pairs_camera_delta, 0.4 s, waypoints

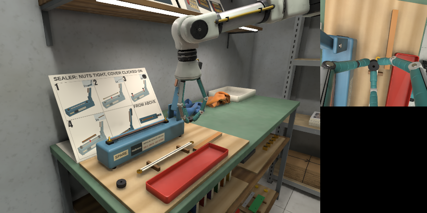R 103 41 683, 9 93 37, 41 30 -86, 18, tips 0 -15 199, 13 8 199, -14 8 200. Camera 342, 0 -96 -28

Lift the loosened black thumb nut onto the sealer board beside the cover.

position x=+108 y=+48 z=+11 rotation rx=-3.5 ry=+15.1 rz=+9.3 grip=-14 thumb thumb_x=+0 thumb_y=+12 thumb_z=-4 index index_x=-14 index_y=-10 index_z=-6 middle middle_x=+15 middle_y=-10 middle_z=-6
